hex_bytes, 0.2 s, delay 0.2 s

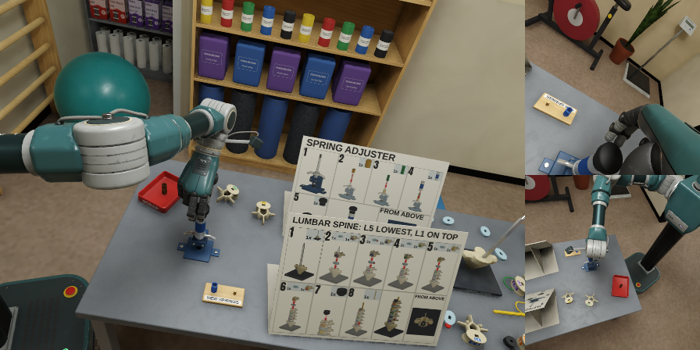R -38 671 587, -1 100 1, -23 1 -97, 42, tips 15 18 124, 23 75 126, 6 76 125, -10 40 66, -21 40 59. Base. Camera 846, 11 67 73, 99 -16 0

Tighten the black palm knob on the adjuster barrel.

7F97FC7FB8058082DC901800800800800800800800800800800800800800800800800800800
